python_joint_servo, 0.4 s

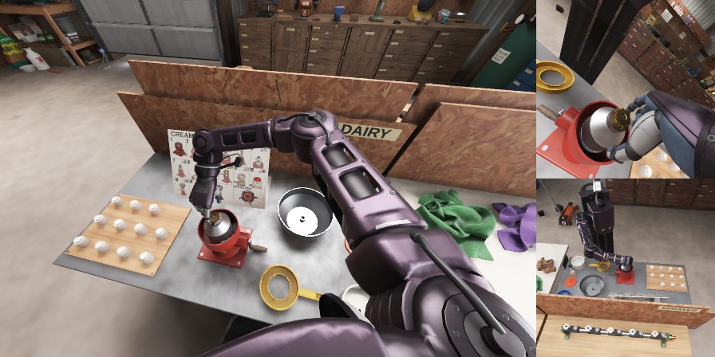R joints 88 13 -105 76 130 -76 -96, 428 46 212, 0 0 -100, -85 52 0, 39, tips 13 5 104, 15 77 105, 5 36 62, -8 34 56, -18 33 50. Torso joints 692. Base. Head -18 50. Camera 124 -25 679, 61 -20 -77, -31 -95 0
arm.servo_j([1.541, 0.227, -1.828, 1.325, 2.275, -1.319, -1.670])
arm.gripper.move(0.039)
arm.move_thumb(0.013, 0.005, 0.104)
arm.move_index(0.015, 0.077, 0.105)
arm.move_middle(0.005, 0.036, 0.062)
arm.move_ring(-0.008, 0.034, 0.056)
arm.move_little(-0.018, 0.033, 0.050)
torso.move(0.692)
base.move(0.000, 0.000, 0.000)
head.move(-0.313, 0.873)

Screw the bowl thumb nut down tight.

arm.servo_j([1.545, 0.181, -1.828, 1.271, 2.292, -1.339, -1.701])
arm.move_index(0.011, 0.076, 0.105)
arm.move_middle(0.005, 0.037, 0.061)
arm.move_ring(-0.008, 0.034, 0.055)
torso.move(0.689)
